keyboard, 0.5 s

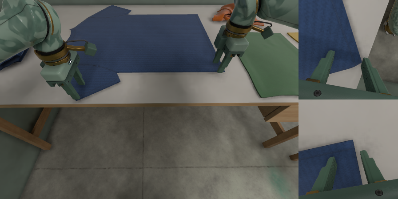R 262 341 406, 0 100 -1, 2 -1 -100, 44. L -230 337 285, 0 100 0, 1 0 -100, 49. Base. Head 0 54. Camera 1166, 0 81 58, 100 0 0

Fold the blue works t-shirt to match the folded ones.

R> f8 s1 L> f8
